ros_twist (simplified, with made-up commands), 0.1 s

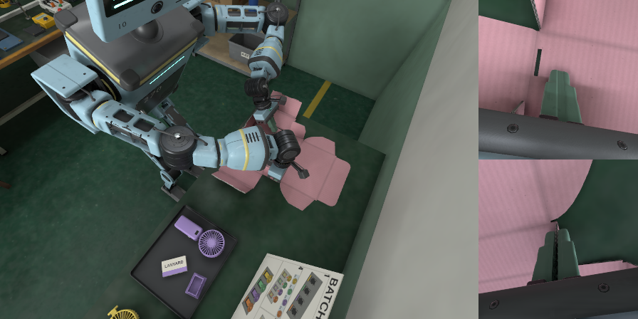R 648 -15 816, 5 1 -100, 4 -100 0, 2. L 522 192 798, 52 0 -86, -1 -100 -1, 0. Base. Camera 723 -425 1596, -26 44 -86, 84 55 2

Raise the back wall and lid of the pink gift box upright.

right_twist: {linear: {x: -0.039, y: -0.001, z: 0.030}, angular: {x: 0.00, y: 0.00, z: 0.00}}
right_gripper: {position: 0.001}
left_twist: {linear: {x: 0.000, y: 0.000, z: 0.000}, angular: {x: 0.00, y: 0.00, z: 0.00}}
left_gripper: {position: 0.000}
cmd_vel: {linear: {x: 0.000, y: 0.000}, angular: {z: 0.00}}
